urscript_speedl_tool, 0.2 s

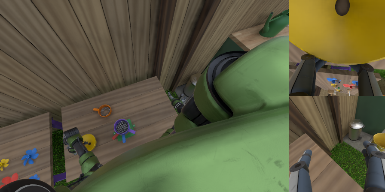R 284 862 422, 25 60 76, 92 10 -38, 126, tips 0 -75 146, 12 74 147, -12 74 147. L -534 955 25, -37 93 2, 19 10 -98, 15, tips 0 16 144, 12 -17 146, -12 -17 146. Base. Camera 987, 0 90 44, 100 0 0

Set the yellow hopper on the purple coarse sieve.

speedl(in_tool([0.000, 0.000, 0.000, 0.00, 0.00, 0.00]), a=5) # right
rq_move(0) # right
set_thumb([0.000, 0.000, 0.000]) # right
set_index([0.000, 0.000, 0.000]) # right
set_middle([0.000, 0.000, 0.000]) # right
speedl(in_tool([0.057, -0.032, -0.132, 0.13, 0.03, 0.33]), a=5) # left
rq_move(254) # left
set_thumb([0.000, 0.000, 0.000]) # left
set_index([0.000, 0.005, 0.000]) # left
set_middle([0.000, 0.000, 0.000]) # left
set_base([0.000, 0.000, 0.00])
